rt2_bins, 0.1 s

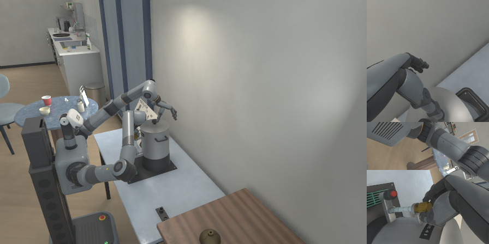R 430 19 282, 33 25 -91, -59 81 1, 21, tips 17 26 124, 25 64 125, 6 64 124, -13 42 57. L 631 -24 379, 0 0 -100, -100 0 0, 96, tips 17 13 122, 29 -106 123, 6 -107 125, -18 -107 121. Base. Camera 174 -1391 1115, 34 82 -46, 93 -38 2

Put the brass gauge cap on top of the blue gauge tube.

0 128 128 127 128 128 128 239 128 128 128 128 128 128 128 128 128 128 128 128 128 128 128 128 128 128 0 128 128 128 128 128 128 128 128 128 128 128 128 128 128 128
